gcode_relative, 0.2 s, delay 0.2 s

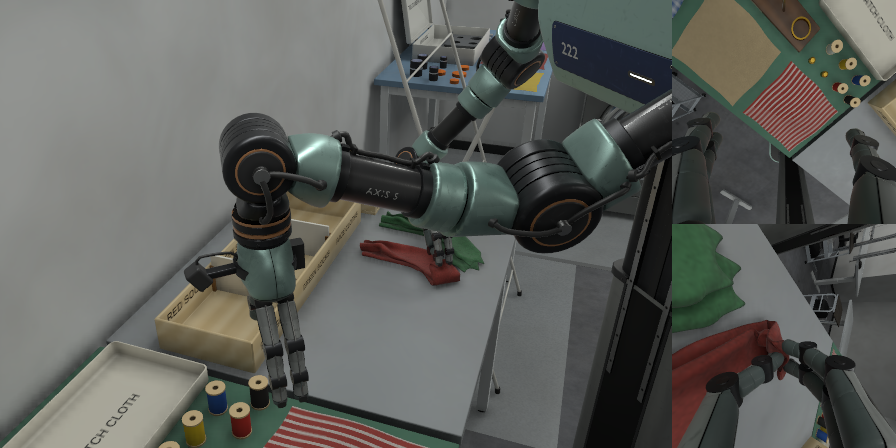R 136 -359 47, 8 81 -58, 6 57 82, 0, tips 0 -8 145, 12 6 147, -12 6 148. L 613 96 313, 0 0 -100, 0 -100 0, 126, tips 0 75 145, 12 -74 147, -12 -74 147. Base. Camera 733 662 800, -29 -82 -50, -94 34 -1

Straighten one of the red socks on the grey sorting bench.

T1 G91 G1 X0.4 Y-1.4 Z-3.5 A-1.0 B-0.1 C0.0 S0.5
